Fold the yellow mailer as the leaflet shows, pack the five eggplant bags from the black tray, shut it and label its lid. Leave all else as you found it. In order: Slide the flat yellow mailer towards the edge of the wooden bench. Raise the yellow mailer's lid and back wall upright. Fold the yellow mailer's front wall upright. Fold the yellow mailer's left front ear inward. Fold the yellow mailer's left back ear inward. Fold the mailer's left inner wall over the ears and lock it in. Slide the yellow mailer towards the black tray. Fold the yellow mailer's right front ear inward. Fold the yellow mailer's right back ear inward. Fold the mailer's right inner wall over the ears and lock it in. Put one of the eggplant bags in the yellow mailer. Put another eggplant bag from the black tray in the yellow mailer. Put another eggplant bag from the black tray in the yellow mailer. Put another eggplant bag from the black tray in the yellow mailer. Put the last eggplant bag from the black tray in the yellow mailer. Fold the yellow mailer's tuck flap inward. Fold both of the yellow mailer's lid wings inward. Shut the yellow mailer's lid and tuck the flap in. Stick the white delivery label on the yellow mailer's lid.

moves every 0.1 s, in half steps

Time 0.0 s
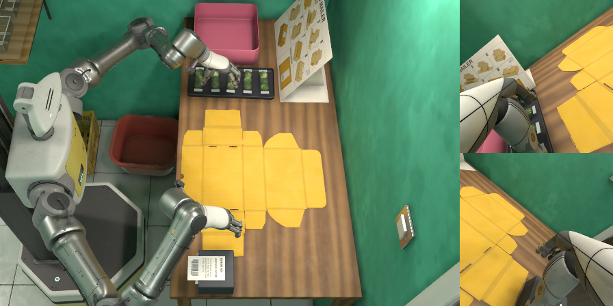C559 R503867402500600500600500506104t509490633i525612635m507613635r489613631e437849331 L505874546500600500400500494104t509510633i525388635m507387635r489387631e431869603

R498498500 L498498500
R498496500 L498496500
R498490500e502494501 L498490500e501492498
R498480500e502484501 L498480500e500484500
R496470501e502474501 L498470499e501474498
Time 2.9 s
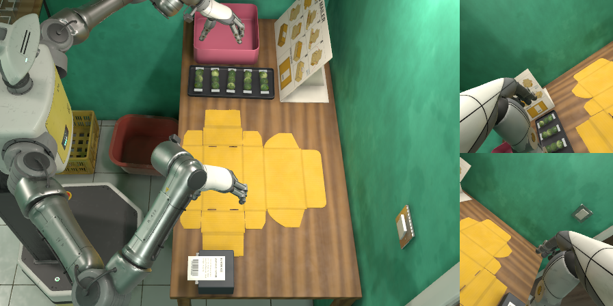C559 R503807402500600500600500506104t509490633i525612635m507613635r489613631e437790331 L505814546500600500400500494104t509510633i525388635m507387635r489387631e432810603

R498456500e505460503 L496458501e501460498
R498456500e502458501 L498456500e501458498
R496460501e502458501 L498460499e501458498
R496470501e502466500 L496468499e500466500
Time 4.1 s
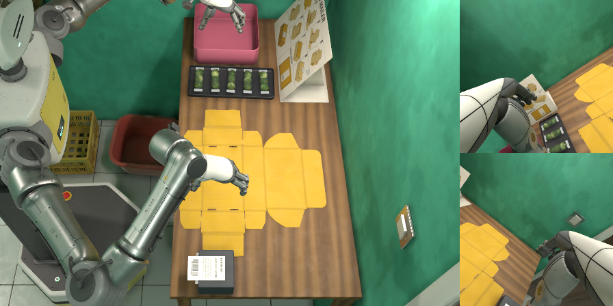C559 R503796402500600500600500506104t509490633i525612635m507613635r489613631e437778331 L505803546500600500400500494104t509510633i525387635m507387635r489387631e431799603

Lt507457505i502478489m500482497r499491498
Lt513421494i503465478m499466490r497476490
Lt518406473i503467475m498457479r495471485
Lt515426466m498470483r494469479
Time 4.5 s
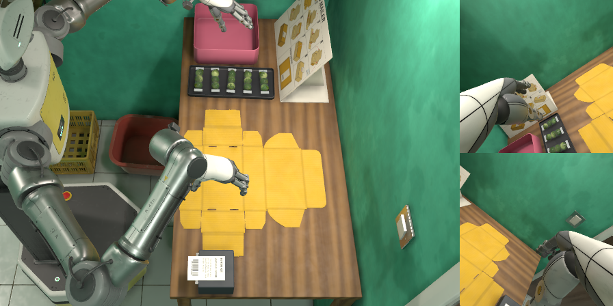C559 R503796402500600500600500506104t509490633i525612635m507613635r489613631e437778331 L505803546500600500400500494059t523425625i528352613m505347621r485361620e431799603

Lm499485488r495481485
Lm500492493r497490491
Lt502493493i500497496m500494494r499495495
Li500497496m500496496
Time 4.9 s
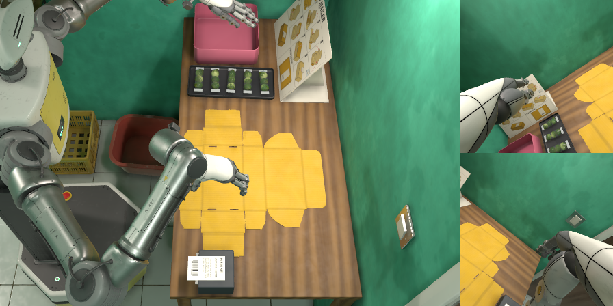C559 R503796402500600500600500506104t509490633i525612635m507613635r489613631e437778331 L505803546500600500400500494040t530397603i528348609m505335611r481345607e431799603

Rt502511503i501508497m500504500r500501500
Rt507543505i502522489m500518497r499509497
Rt513579494i503535478m499534490r497524490
Rt518594473i503533475m498543479r495529486
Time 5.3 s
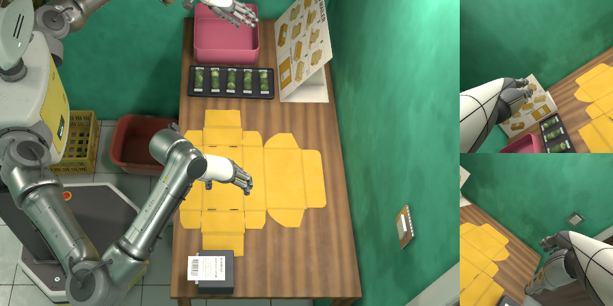C559 R503796402500600500600500506087t514528638i527632626m506631633r488623628e437778331 L505803546500600500400500494038t530396602i528348609m505334610r481344605e431799603

Rt515574466i502523480m498530483r494528483
Ri501509490m499515488r495520484
Ri500504495m500508492r497513488
Rt502507492i500503496r499507493
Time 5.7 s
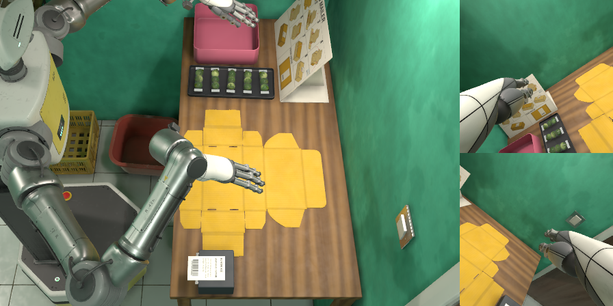C559 R503796402500600500600500506041t530601605i529653607m505663612r481655607e437778331 L505803546500600500400500494038t530396602i528348609m505334610r481344605e431799603

Ri500502497
R497502503502500501500
R497510511507500502500
R498524523514498507500e505508503
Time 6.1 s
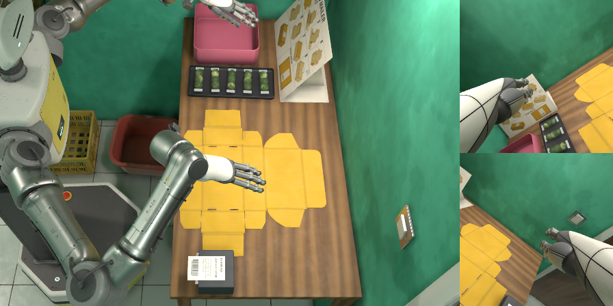C559 R503798404498600503600502506039t530605601i529655604m505665610r481657605e437779331 L505803546500600500400500494038t530396602i528348609m505334610r481344605e431799603

R497538538521498511500e505508503
R494550549529500517500e507516504
R491560560539502523500e504528501
R487566569548506527500e502530501 L498498500
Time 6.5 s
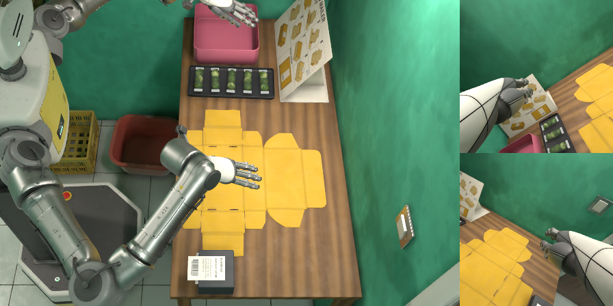C559 R501807413486597521599512508039t530604601i529655604m505665610r481657605e438782331 L505803546500600500400500494038t530396602i528348609m505334610r481344605e431798603

R485568578556512533500e502532500
R486566582564522540500e502534501
R490558583570532548500e500540500
R500544581578544556500e500544502
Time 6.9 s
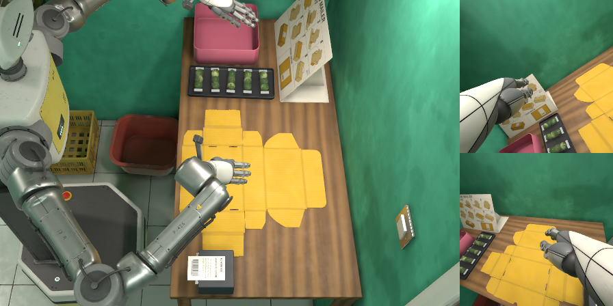C559 R498820434466567566591542504039t530604601i529655604m505665610r481657605e438788331 L505803546500600500400500494038t530396602i528348609m505334610r481344605e431798604

R515526577585556565500e503542505
R536506567591570576500e504546507
R559480553597582589500e504542507
R581462535600590602500e509540512
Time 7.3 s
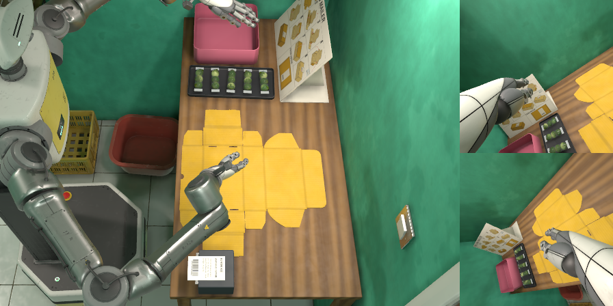C559 R508817449492497600554584507039t530604601i529655604m505665610r481657605e438796332 L505803546500600500400500494038t530396602i528348609m505334610r481344605e431798604

R599458514601590613500e517536518
R606466496603588620500e519532520
R604490480602586625500
R593522468598582628500
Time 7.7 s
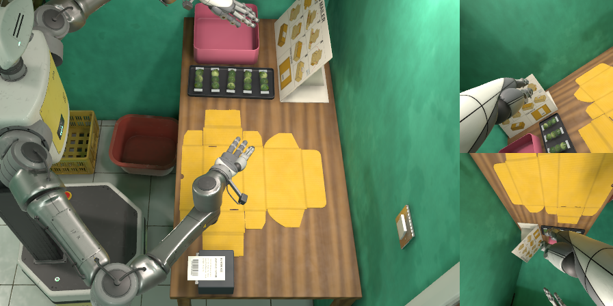C559 R533812446569464563492582556040t530604601i529655604m505665610r481657605e442802336 L505803546500600500400500494038t530396602i528348609m505334610r481344605e431798604

R579558461595580629500
R558590459589578630500
R534614456582580628500
R511626456572582622500e527498524
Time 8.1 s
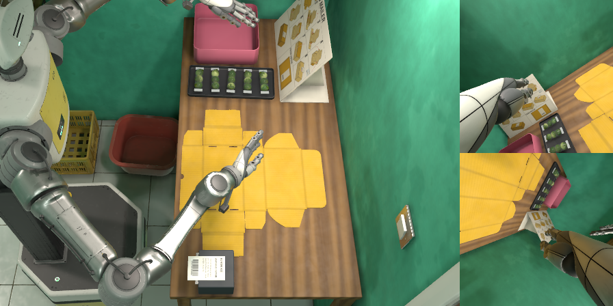C559 R545830437598516512483528595040t530604601i529655604m505665610r481657605e446806340 L505803546500600500400500494038t530396602i528348609m505334610r481344605e431798603

R493624456562582614500e526484520
R478612454551582605500e525472516
R467596451543582594500e525470516
R461578452533578582500e522464513
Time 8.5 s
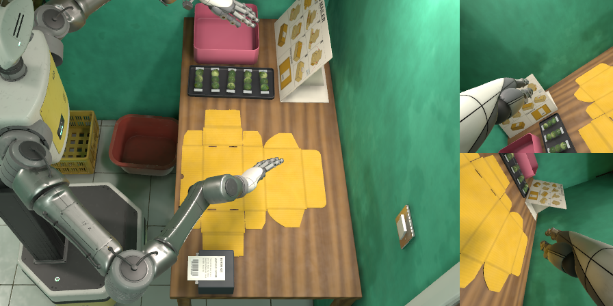C559 R539859425549585482541496591040t530604601i529655604m505665610r481657605e450802343 L505803546500600500400500494038t530396602i528348609m505334610r481344605e431798604

R459560453526574572500e519460512
R460546455520570563500e520462514
R461534460514564554500e513468509
R463524468509556545500e516472513
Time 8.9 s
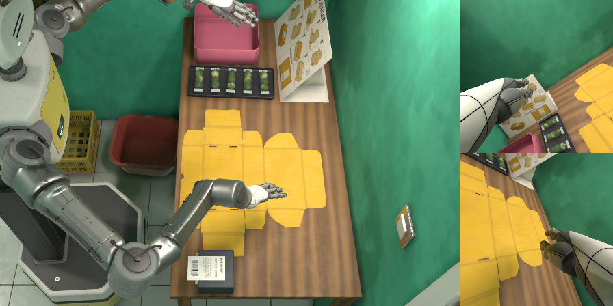C559 R530870415499598482577512562040t530604601i529655604m505665610r481657605e453795345 L505803546500600500400500494038t530396602i528348609m505334610r481344605e431798604

R466516473507548535500e510474508
R472508480505538528500e508482506
R478504485503528520500e505488505
R485502491502518514500e506492507
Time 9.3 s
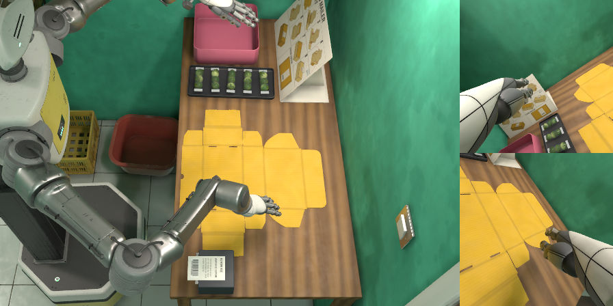C559 R524872412478597487587525543040t530604601i529655604m505665610r481657605e454791345 L505803546500600500400500494038t530396602i528348609m505334610r481344605e431799603

R493500496
R496500499500502502500
hold
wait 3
R498496499
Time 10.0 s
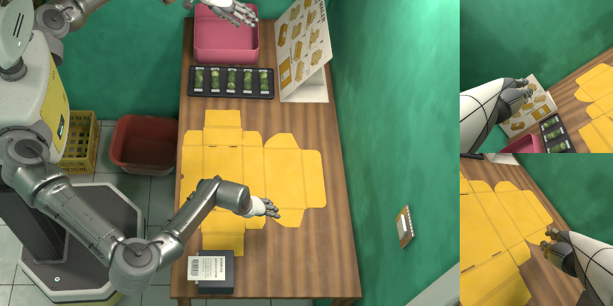C559 R523872411475596489587528540040t530604601i529655604m505665610r481657605e454790345 L505803546500600500400500494038t530396602i528348609m505334610r481344605e431798604

R496494499
hold
R498498500
hold
hold
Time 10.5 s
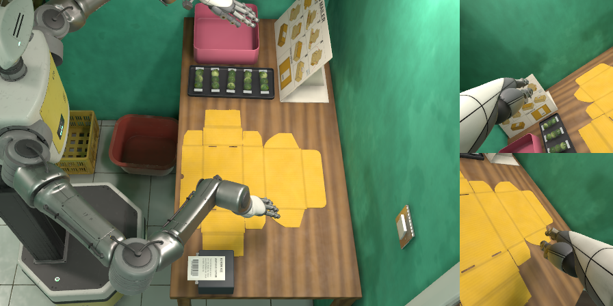C559 R523872411475596489587528540040t530604601i529655604m505665610r481657605e454790345 L505803546500600500400500494038t530396602i528348609m505334610r481344605e431798604

L504544499501516504500
L512590497501530506500
L516618500504538507500
L516616500504538507500
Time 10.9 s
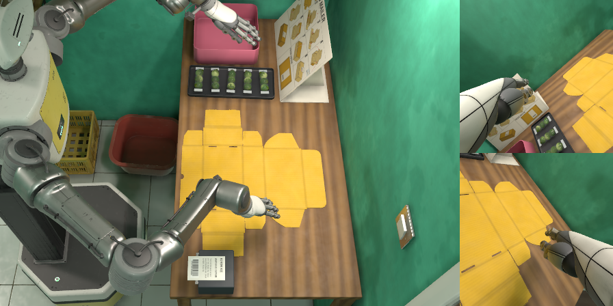C559 R523872411475596489587528540040t530604601i529655604m505665610r481657605e454790345 L508820545495600502401495515038t530396601i528348609m505334610r481344605e428806604

L514616498504538507500
L514614497502538508500
L514614497502538508500
L514614498504536507500
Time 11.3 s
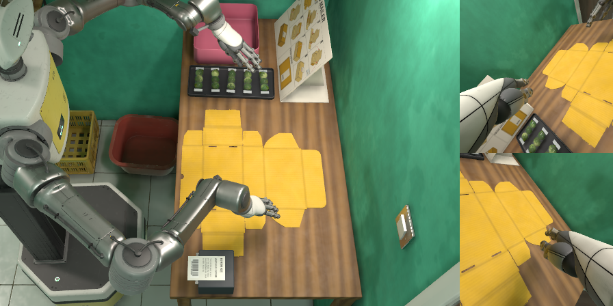C559 R523872411475596489587528540040t530604601i529655604m505665610r481657605e454790345 L511844545490599506409488541038t530396601i528348609m505334610r481344605e425816603

L514616498504536507500
L516614496502538508500
L516614496502538508500
L514606497503536505500
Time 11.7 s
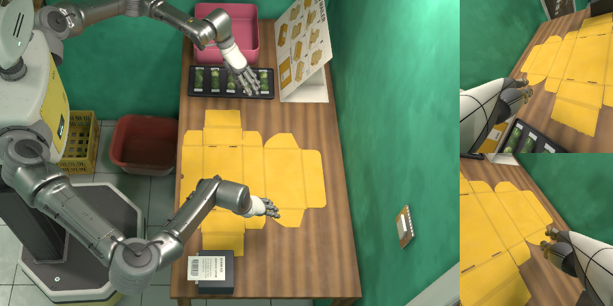C559 R523872411475596489587528540040t530604601i529655604m505665610r481657605e454790345 L514865545486598511422483560038t530396601i528348609m505334610r481344605e426824599

L508566498502522501500
L500522500
L496498501
hold
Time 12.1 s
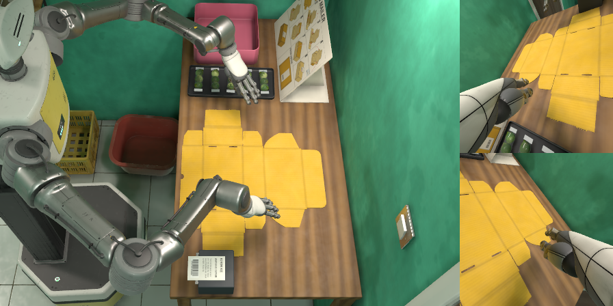C559 R523872411475596489587528540040t530604601i529655604m505665610r481657605e454790345 L515874545487598513429481568038t530396601i528348609m505334610r481344605e427827597

L498498500500500500500
L500498500
B497503496
B489512486
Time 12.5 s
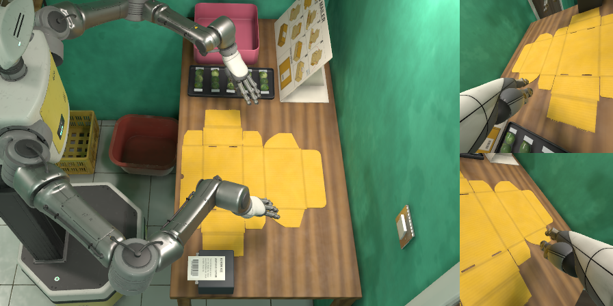C559 R523872411475596489588528540040t530604601i529655604m505665610r481657605e453790345 L515874545486598513429481568038t530396601i528348609m505334610r481344605e427826597

B478524473
B471532465
B471531466
B479523476
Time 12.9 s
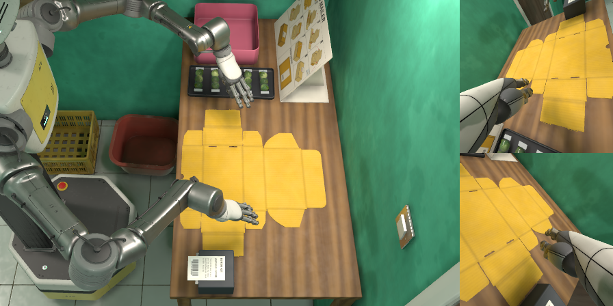C559 R503870408474596491591527531040t530604601i529655604m505665610r481657605e431790348 L509873542488598514436482574038t530396601i528348609m505334610r481344605e427826601

B490511489
hold
hold
hold
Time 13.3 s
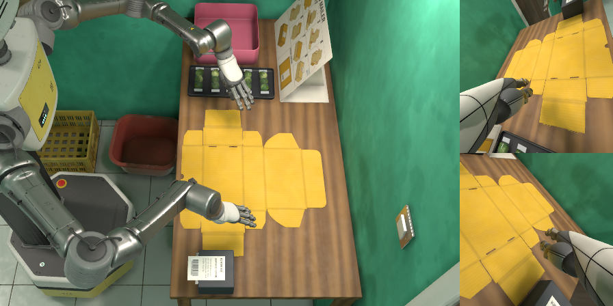C559 R504873407473596492591528530040t530604601i529655604m505665610r481657605e427790349 L511875540487598515437481575038t530396601i528348609m505334610r481344605e428827601

hold
hold
hold
hold
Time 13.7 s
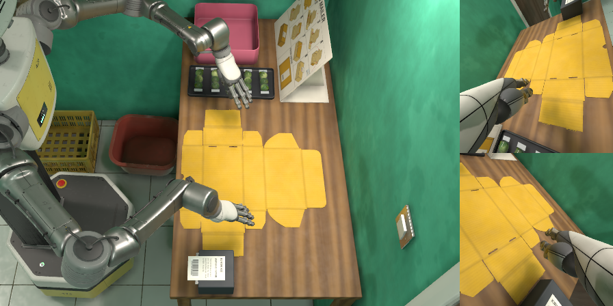C559 R502871408474596491591527530040t530604601i529655604m505665610r481657605e427790349 L509874541488598514436481575038t530396601i528348609m505334610r481344605e427826602

hold
hold
R496504501 L496504499
R496536499 L496536501
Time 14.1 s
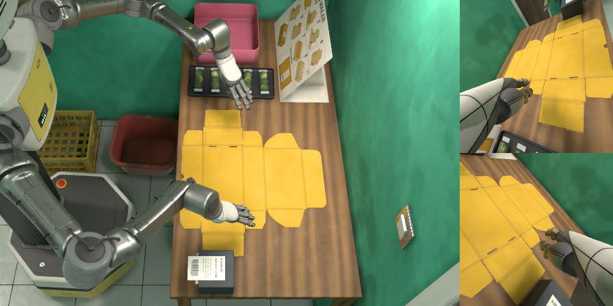C559 R503873407474596492591527530040t530604601i529655604m505665610r481657605e427790349 L509875541488598514436481575038t530396601i528348609m505334610r481344605e428827602

R496574499 L498576499
R496598499 L499598496
R498598499 L500598498
R496584499 L498582499
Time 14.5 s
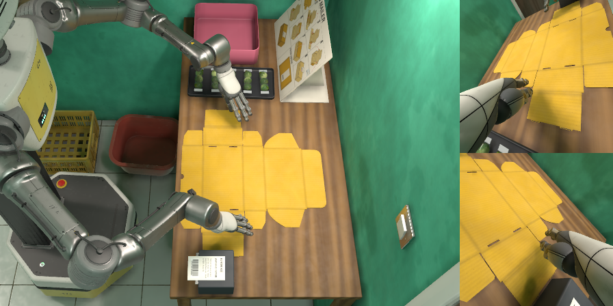C559 R503892407473596491591528530040t530604601i529655604m505665610r481657605e428801352 L510895541487598514437481575038t530396601i528348609m505334610r481344605e426835598

R494566500e506542517 L496566499
R496550501e506532515 L496552499
R496544501e506528515 L496544501
R498526499 L498524500
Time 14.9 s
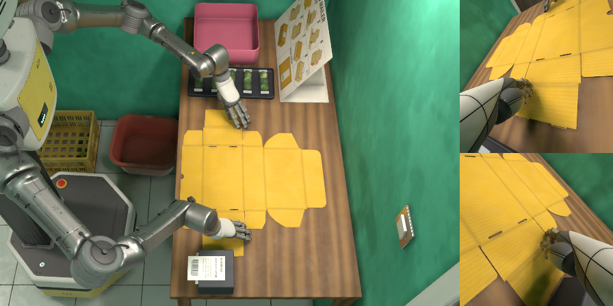C559 R502902407474596492591527530040t530604601i529655604m505667608r481657605e428808354 L509905540488598514436482575039t530396601i529348608m505333609r481344605e424840595

L500508500i500498497
Li500497497
R500504500m499498503 L500504500i500497496m500502502
R495502503m499497504 L492502500m500502503
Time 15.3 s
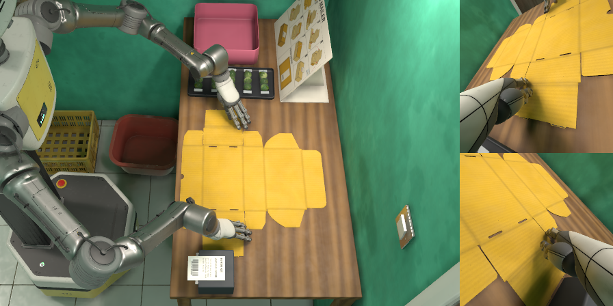C559 R502903407475597492592526530041t530604601i529655604m505668608r481657605e428809354 L509905540489599513436483575040t530396601i528347607m505333608r481344605e424840595

R473496517 L461496500i501497496
R451490533 L428490502i501497495m500503504
R443488537 L414488510m501502502
R448492530499500502500m502497504 L418492519
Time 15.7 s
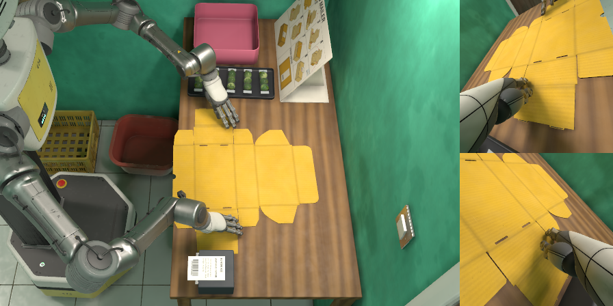C559 R494901413475596492592526530039t530604601i529655604m504665611r481657605e425810352 L496904541489598514436482575039t530396601i529346606m504335611r481344605e416841601

R456498523 L427496521i500498497m501502501
R460500522m501500500 L431500522i500498498m500501501
R460500522m501498501 L431500522i500497496
R460500522 L433500519i500498497m501501501
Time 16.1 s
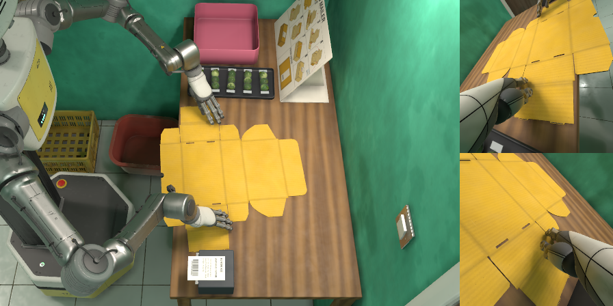C559 R486901417475596491592527530039t530604601i529655604m504665611r481657605e423811350 L482904545489598514436482575040t530396601i529345605m504334609r481344605e405840609

R473498515m501499500 L455498511i500498497
Rm502499501
Lm501501502
Rm500499501 Lm501501502
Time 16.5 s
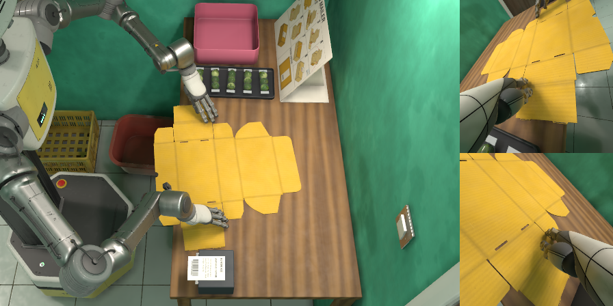C559 R484901418474596491591527530039t530604601i529655604m505664611r481657605e422812350 L479904546488598514436482575039t530396601i528346607m505335610r481344605e401840612

Rm500500501 Lm500501501
hold
Rm500501500 L494498501
Rm500501499 L494498501
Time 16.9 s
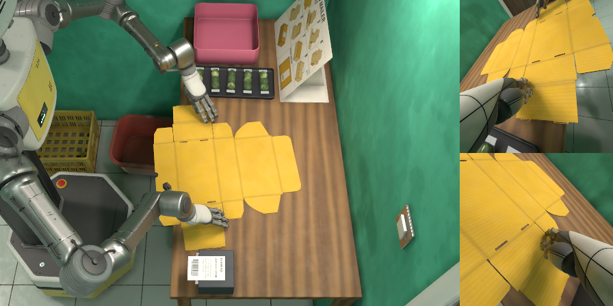C559 R484901418474596491591527530039t530604601i529655604m505665611r481657605e422812350 L478904546488598514436481575039t530396601i528346607m505335610r481344605e400839612

Rm500502498
Rm500500499
Rm500500499
Rm500501498
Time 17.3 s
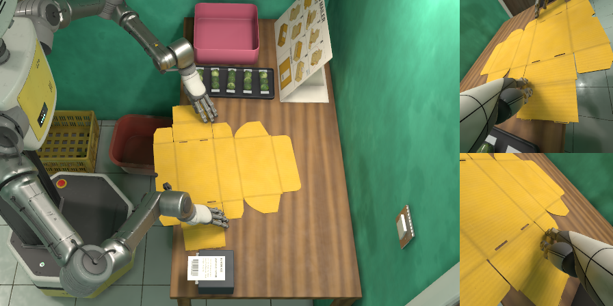C559 R484901418474596491591527530040t530604601i529655604m505666610r481657605e422812350 L478904546488598514436481575039t530396601i528346607m505335611r481344605e400839612

R500484498m500501500 L499488502
R505458495m500500501e507468494 L501468506
R492452510501500496500e505472495 L510458508498502499500m500499500
R464476544502498491500m500499501 L523464511493506496500m500499499
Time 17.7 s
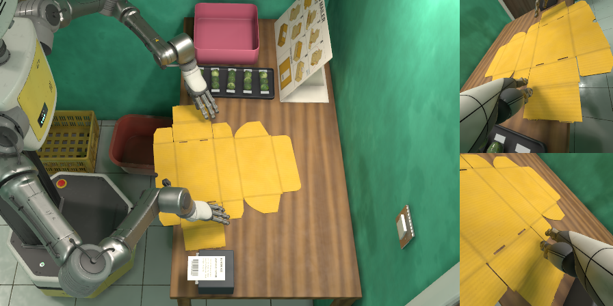C559 R483895420476597492592525530040t530604601i529655604m505666610r481657605e422808348 L480898547489598513437483576039t530396601i528346607m505334610r481344605e401837614

R438502573505496488500m500500499 L536480511488510493500
R430512588507496486500m500500499 L547492513483514492500
R426514591507496486500m500500499 L553500515481516490500
R426514591504494484500m500500501 L556502517479516489500
